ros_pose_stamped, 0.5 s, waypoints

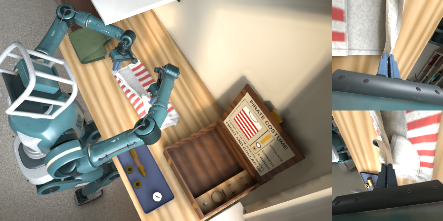R 475 -71 111, -42 -2 -91, 90 7 -42, 2. L 404 222 57, -44 -2 -90, -90 -6 44, 4. Base. Camera 180 -614 1284, 25 36 -90, 88 -48 5
right_pose: {position: {x: 0.4746, y: -0.0705, z: 0.1108}, orientation: {x: -0.664, y: -0.716, z: 0.156, w: 0.150}}
right_gripper: {position: 0.0021}
left_pose: {position: {x: 0.4045, y: 0.2219, z: 0.0570}, orientation: {x: 0.712, y: -0.664, z: -0.157, w: 0.163}}
left_gripper: {position: 0.0037}
base: {forward: 0.0000, left: 0.0000, turn_left: 0.000}

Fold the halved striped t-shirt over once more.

right_pose: {position: {x: 0.5038, y: -0.0687, z: 0.0779}, orientation: {x: -0.659, y: -0.709, z: 0.182, w: 0.172}}
right_gripper: {position: 0.0000}
left_pose: {position: {x: 0.4075, y: 0.2222, z: 0.0454}, orientation: {x: 0.705, y: -0.657, z: -0.185, w: 0.194}}
left_gripper: {position: 0.0000}
